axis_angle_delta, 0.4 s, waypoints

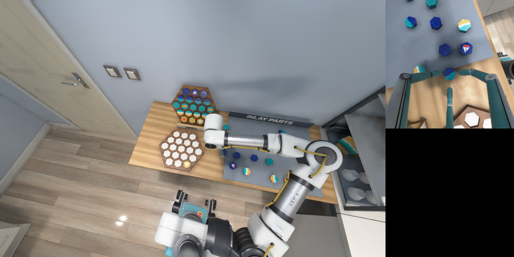R 466 -78 61, 4 -30 -95, -73 65 -23, 52, tips 0 -32 199, 28 16 199, -28 16 199. Base. Camera 132 12 878, 46 13 -88, 26 -97 0

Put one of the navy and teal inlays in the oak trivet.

position: 0.2 -0.8 -3.1; rotation: 0.22 0.03 0.97 3.0; gripper: 5.2; thumb: 0.0 0.1 0.0; index: -0.1 0.0 0.0; middle: 0.1 0.0 0.0
base: 0.0 0.0 0.0
